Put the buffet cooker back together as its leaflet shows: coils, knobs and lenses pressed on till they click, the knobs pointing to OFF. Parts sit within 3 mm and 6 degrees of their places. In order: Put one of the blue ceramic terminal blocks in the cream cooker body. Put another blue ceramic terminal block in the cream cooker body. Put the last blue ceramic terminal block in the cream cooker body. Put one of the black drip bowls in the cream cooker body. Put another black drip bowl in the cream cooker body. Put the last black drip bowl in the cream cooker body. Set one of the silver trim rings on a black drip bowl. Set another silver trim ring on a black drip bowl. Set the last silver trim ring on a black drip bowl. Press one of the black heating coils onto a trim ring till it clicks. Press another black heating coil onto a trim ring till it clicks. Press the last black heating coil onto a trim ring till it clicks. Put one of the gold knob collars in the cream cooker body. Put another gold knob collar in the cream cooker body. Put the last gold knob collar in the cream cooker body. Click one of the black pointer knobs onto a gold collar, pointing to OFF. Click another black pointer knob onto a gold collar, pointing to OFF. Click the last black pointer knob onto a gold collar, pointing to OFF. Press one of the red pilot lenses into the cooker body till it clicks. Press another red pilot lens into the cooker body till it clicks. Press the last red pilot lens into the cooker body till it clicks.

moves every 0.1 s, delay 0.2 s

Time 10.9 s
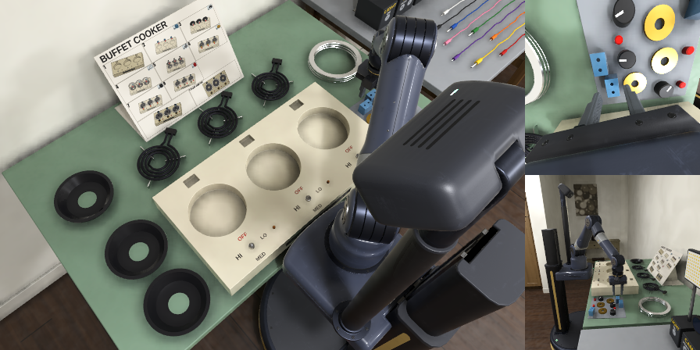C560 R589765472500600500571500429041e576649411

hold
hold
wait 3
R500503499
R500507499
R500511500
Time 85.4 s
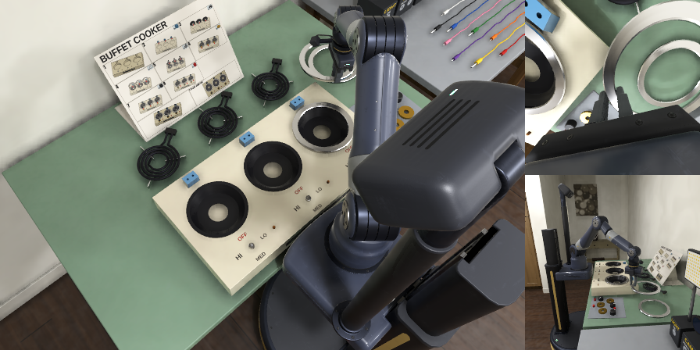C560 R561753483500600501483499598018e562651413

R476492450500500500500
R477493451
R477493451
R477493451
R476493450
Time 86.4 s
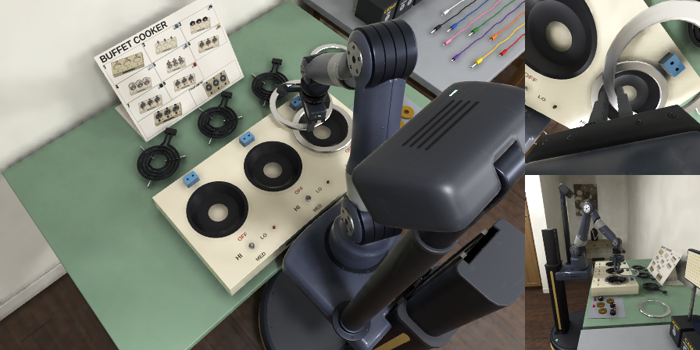C560 R535746430500600501483499599018e551625378

R477494452
R477496452
R477498453499500500500
R477504453
R478511457
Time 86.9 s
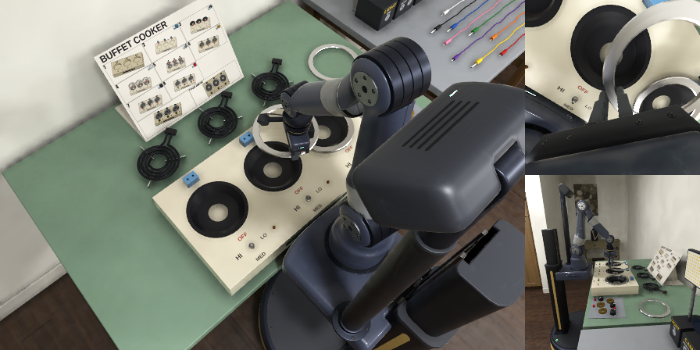C560 R522744403500600501483499599018e551619360

R484520468
R490525480
R495521492
R499513498
R501506500
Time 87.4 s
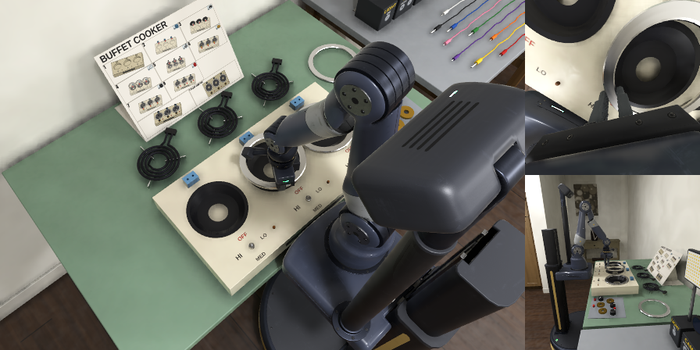C560 R514753385501600500483501598018e544620358

R500503501
R500501501501500500500
hold
hold
hold
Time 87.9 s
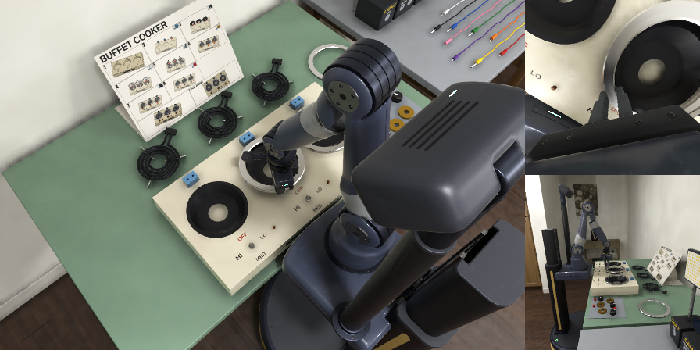C560 R513756385500600500483500599018e541621361

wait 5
R501500500
hold
hold
hold
R502503501501500501500
R504507501
R503508501501500501500
R501507501
R501504500
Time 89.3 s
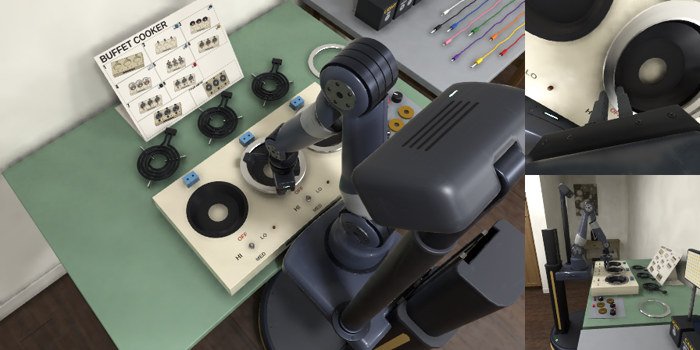C560 R514758385499600501483499599018e540622362

hold
hold
hold
R501500500500500500514
R501500500500500500512
hold
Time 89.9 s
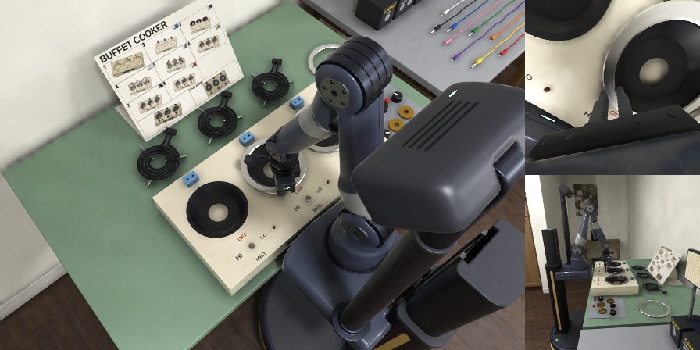C560 R514760385499600501483499599020e538623364

hold
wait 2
R500493500
R501486502
R505482511
R510481522500501500505
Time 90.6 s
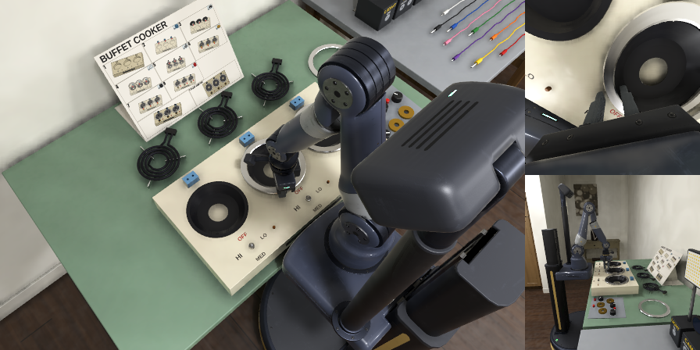C560 R514758386499600501483499599030e539622363

R516484537500502500500
R521491549500503500500
R524497555500504500500
R525501557500504499500
R526503559500504499500
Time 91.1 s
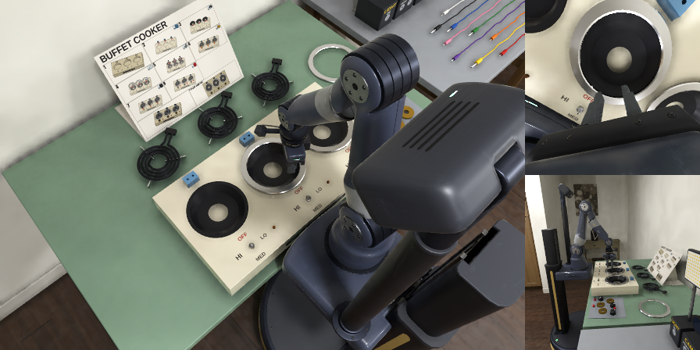C560 R522750404499600501486499599035e547621363

R526504559500504499500
R527505560500503499500
R526505559501503499500
R526504558501504500500
R526504558501504500500
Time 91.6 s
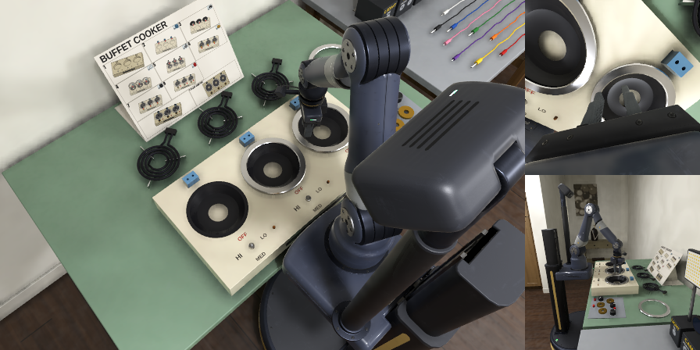C560 R536752436499600500493500600035e550627382

R525505558500504499500
R525505558500504499500
R526505559501504500500
R526504559501503500500
R525506558501503500500
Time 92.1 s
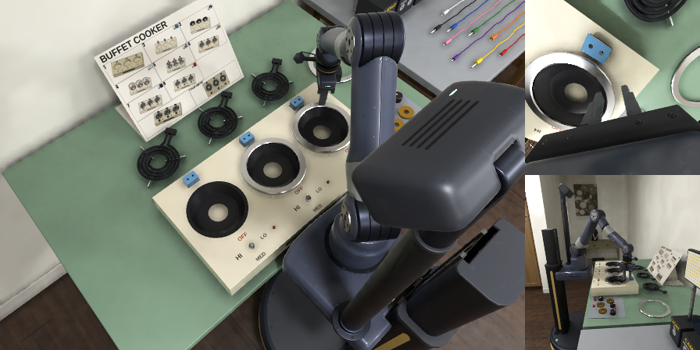C560 R550754467500600500501500600035e555639402

R525510557501504499500
R524516554500504499500
R521522548500503500500
R514527533501502500500
R508529519
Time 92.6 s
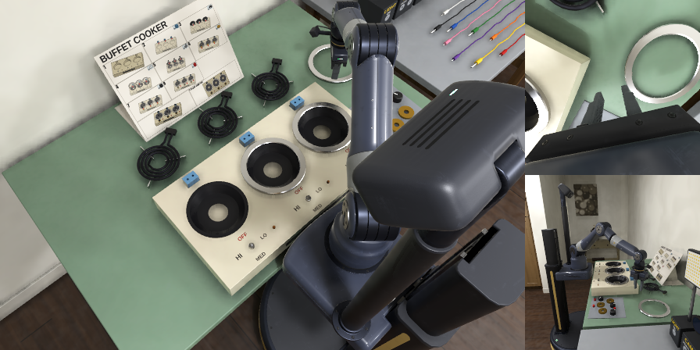C560 R564760498500600499507501600035e562661421

R503523508501501500500
R501516502
R499506499
hold
hold
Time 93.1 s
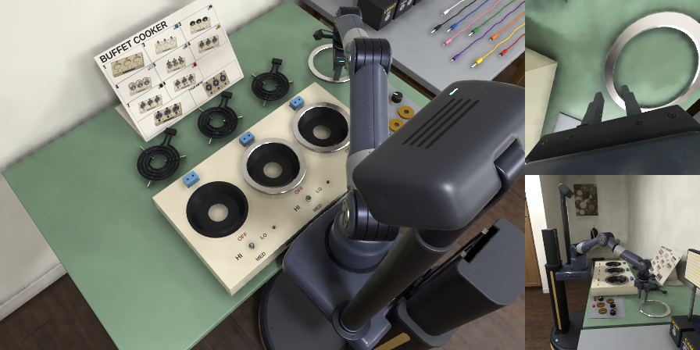C560 R567772506500600500509500600035e565679429

hold
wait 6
R500498498
hold
R500499499
hold
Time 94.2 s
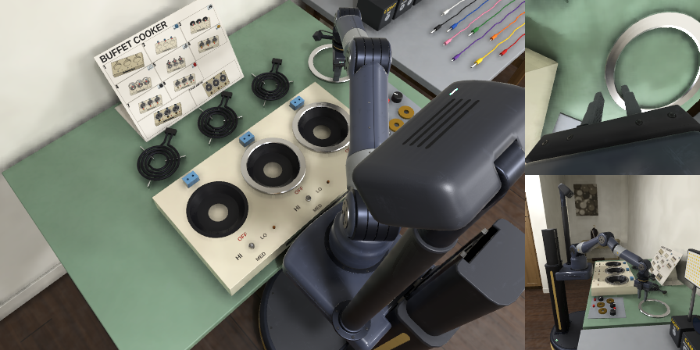C560 R567771506500600500509500600035e564678429

R500500499
R499506498
R499512497501500500500
R499514498
R500512498
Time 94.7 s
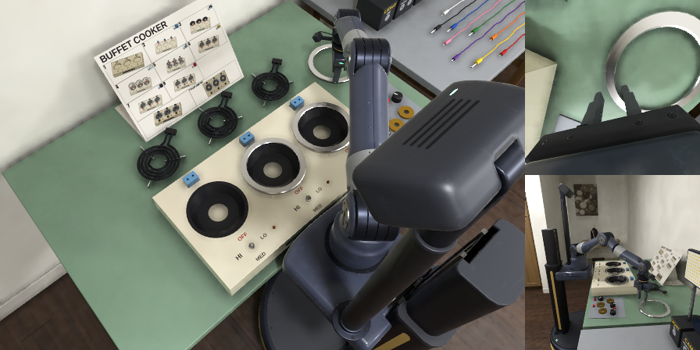C560 R566773505500600500509500600035e564679429

R500507499
hold
hold
R500499499500500500475
hold
hold
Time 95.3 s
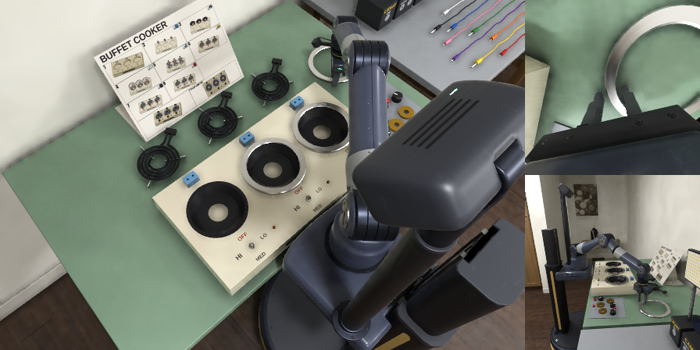C560 R566778505500600501509499600035e564681430

hold
hold
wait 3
R500492499
R500483499
R498469496
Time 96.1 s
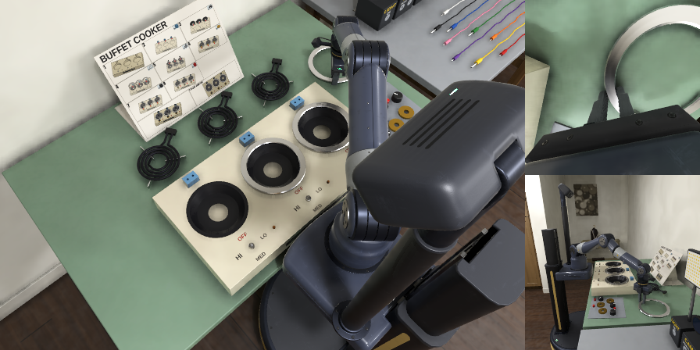C560 R566778505500600500509500600020e564681430

R495459490
R488456480
R482460470
R476470462
R473478457
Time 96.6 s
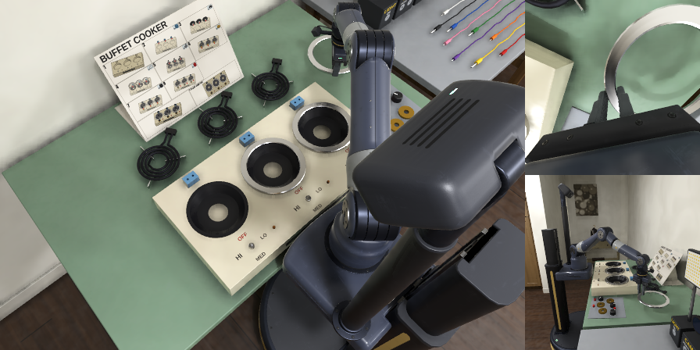C560 R564762501500600501509499600020e563667424

R471486454
R471492452
R470495452
R471496453
R471497453
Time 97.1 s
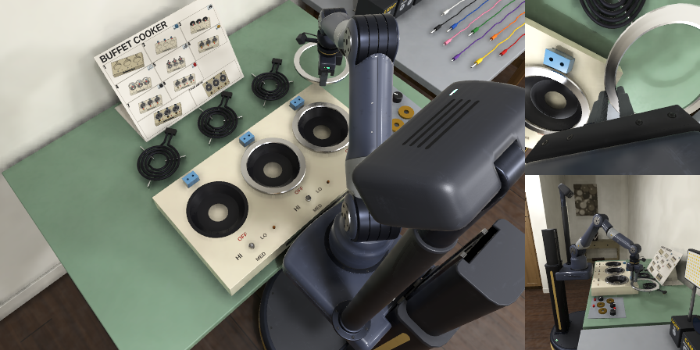C560 R549752478500600501509499600020e556645408

R471497453
R470496452
R471496453
R471497453
R472497454
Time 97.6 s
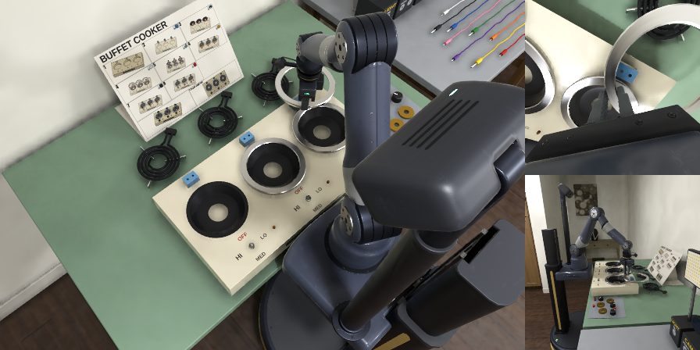C560 R531750450500600501509499600020e547632390

R472496454
R471496453500500500500
R471497454
R471497453
R472497454
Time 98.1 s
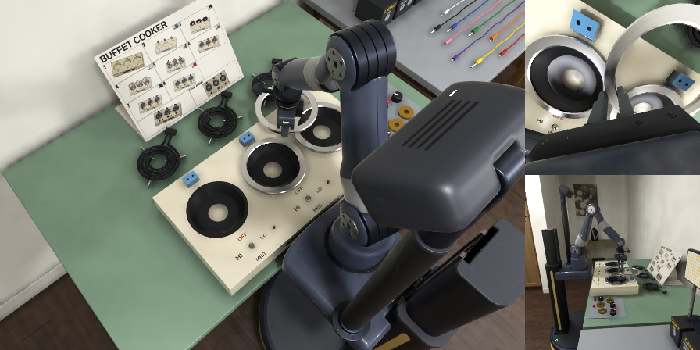C560 R515749424500600501509499600020e542625375

R471497454
R471497455
R470496454
R470496454
R471497454
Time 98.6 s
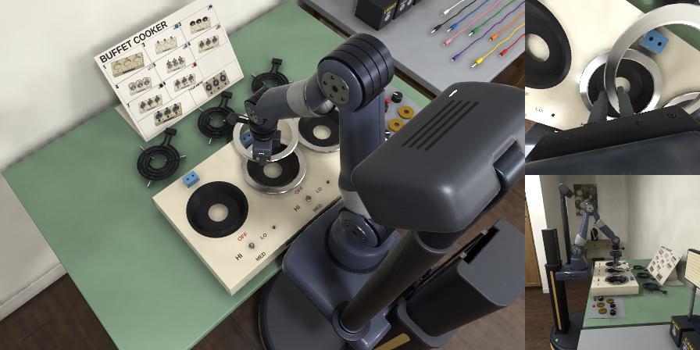C560 R501748401500600501509499600020e538623365

R471497454
R470497454
R470498454
R470500454
R471503455
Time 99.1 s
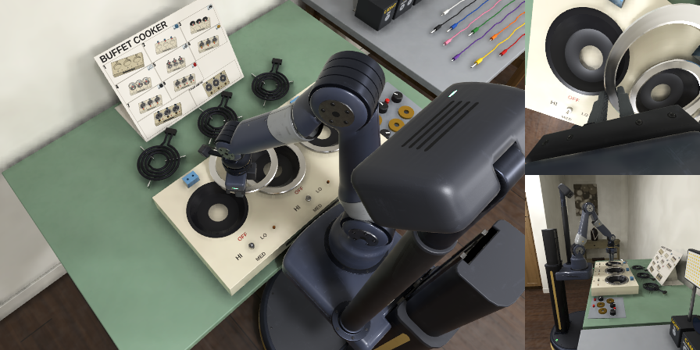C560 R483746373500600501509499600020e532622353

R473508458
R478515467
R485519478500500500500
R492517490
R497512497
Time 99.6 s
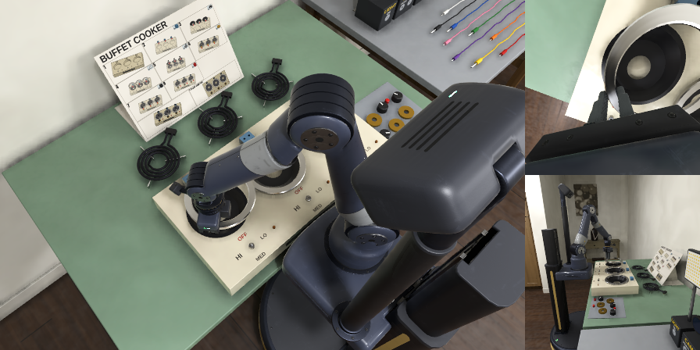C560 R470750353500600500509500600020e523626347

R500506501
R501503501
hold
hold
hold
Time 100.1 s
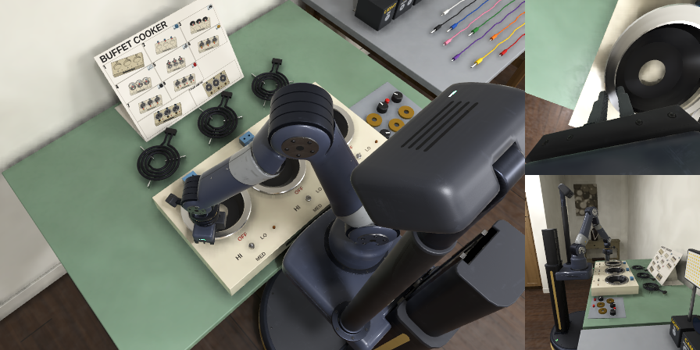C560 R468756350500600500509500600020e517629346

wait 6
R502499502
hold
hold
hold
R502503501
R503507501501500501500
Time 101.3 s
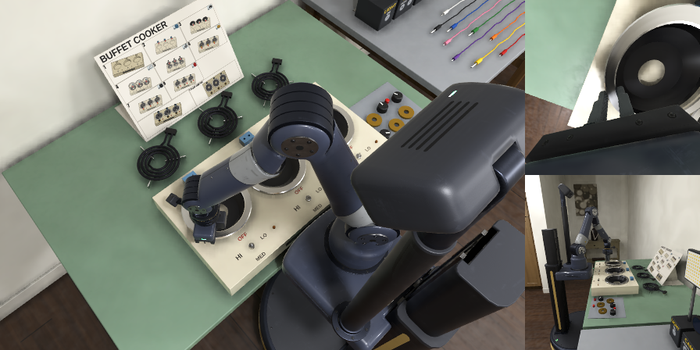C560 R468756350500600500509500600020e517629346

R502508501
R501506500
R501503500
hold
hold
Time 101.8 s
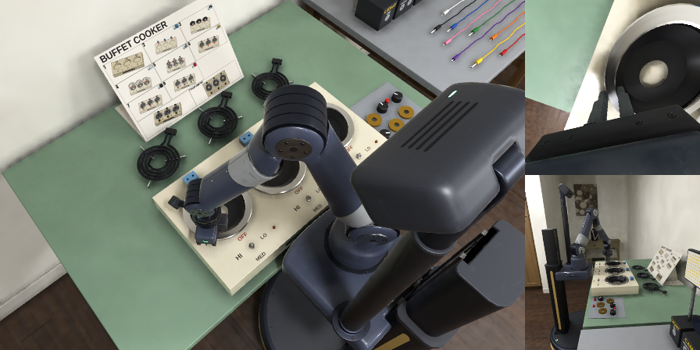C560 R468760350499600501509499600020e515630346

R501500501500500500514
R501500501500500500509
hold
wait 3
R501492500
R500485502
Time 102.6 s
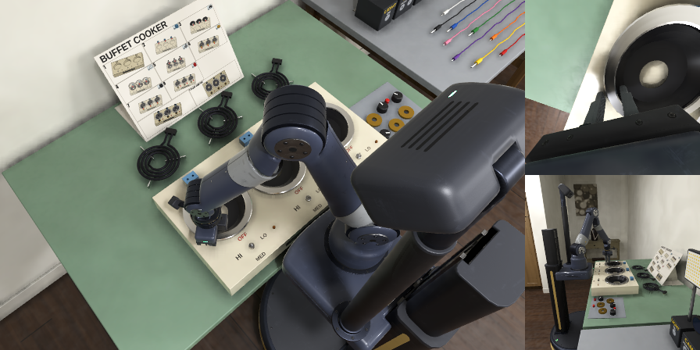C560 R468760350499600501509499600029e514630346

R494480511499499501500
R486480523499498500529
R477484538500497500500
R470491550500495500500
R467498555500494500500
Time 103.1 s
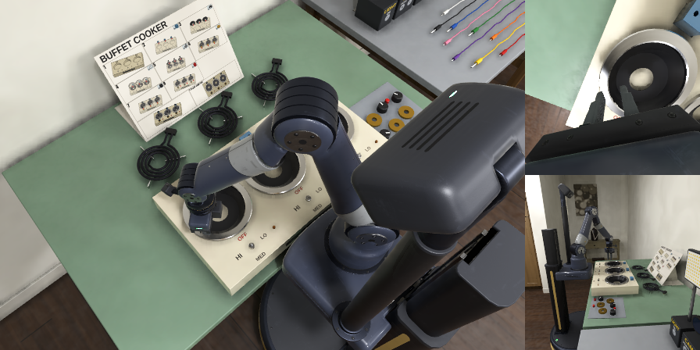C560 R464751357499600500507500600034e519628348

R465501557500494500500
R465503556500495500500
R466503557501495500500
R466504557501494500500
R465504557501494500500
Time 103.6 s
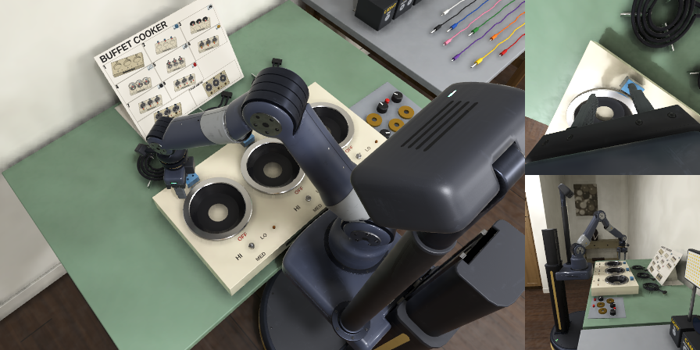C560 R443751390500600499496501600058e505640366

R465505556500494501500
R466507555500494501500
R469513552501495501500
R471519547501495500500
R479526533501496500500
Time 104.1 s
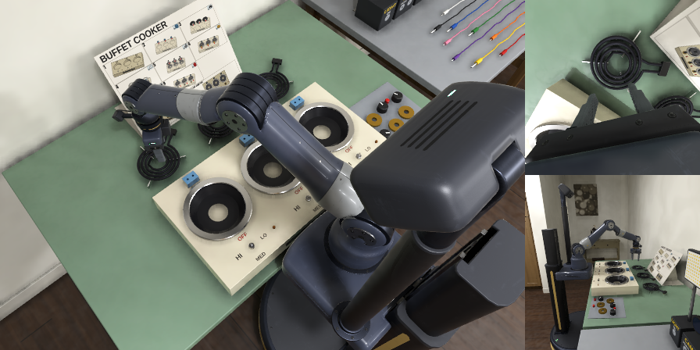C560 R426754418500600499485501599058e495658379

R487530521501498501500
R494524509
R499517503
R500508500
hold
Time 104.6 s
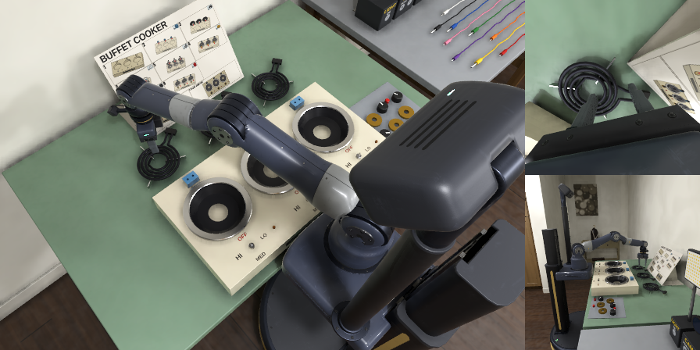C560 R418767431500600500481500598058e487684389

hold
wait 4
R501502499
R501506499
R501511498
R501513499
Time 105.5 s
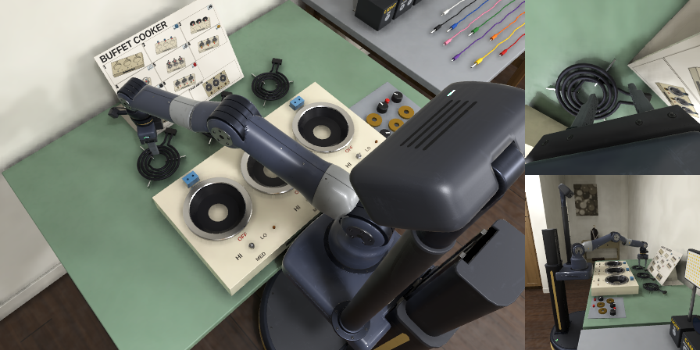C560 R418769431500600500481500598058e487685389

R501510499500499501500
R501506500
R502502500500500500500
hold
R501499500
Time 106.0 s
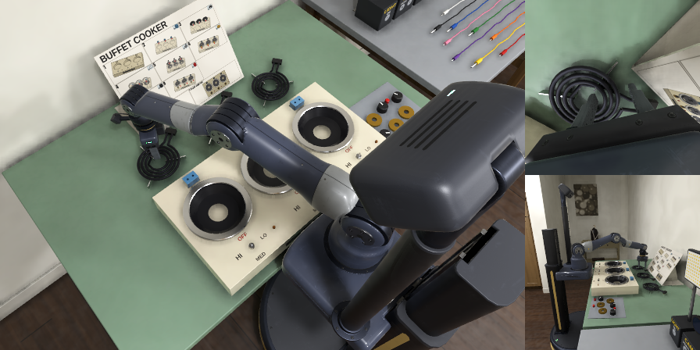C560 R417775431499600500480499598058e486688389

R501499500500500500478
hold
hold
hold
hold
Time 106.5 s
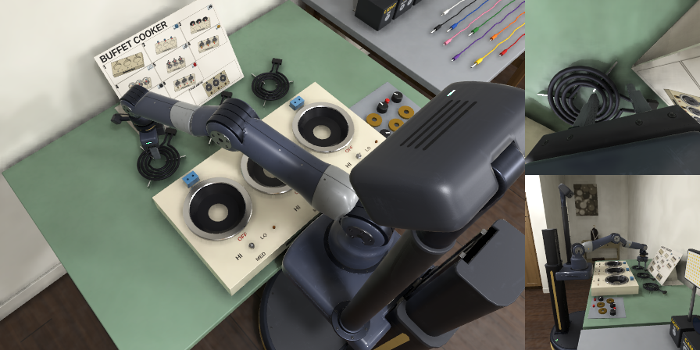C560 R418775431500600500480500598049e486688389

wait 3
R501493500
R501485499500499500500
R503470496500495500500
R507459492499491500500
R514454483499485500500
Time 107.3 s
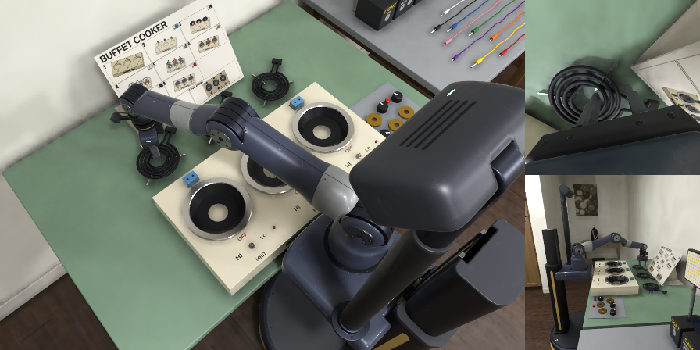C560 R417773431500600501480499598046e486687389

R522455472499480500500
R530462461500478500500
R536472455500478500500
R539482452499478499500
R539489450499477499500
